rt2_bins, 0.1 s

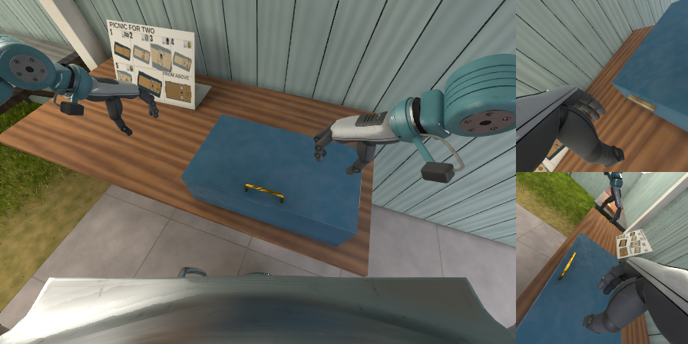R 355 -165 289, 0 1 -100, 57 82 1, 50, tips 15 14 125, 21 79 126, 4 79 125. L 505 307 264, 0 0 -100, -82 57 0, 65, tips 15 -7 125, 21 -86 126, 4 -86 126. Base. Head 0 57. Camera 112 0 629, 54 0 -84, 0 -100 0

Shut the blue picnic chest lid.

0 127 127 130 128 128 128 123 128 128 128 128 128 128 128 128 128 128 129 129 128 128 128 83 128 128 128 128 128 128 128 128 128 128 128 128 128 128
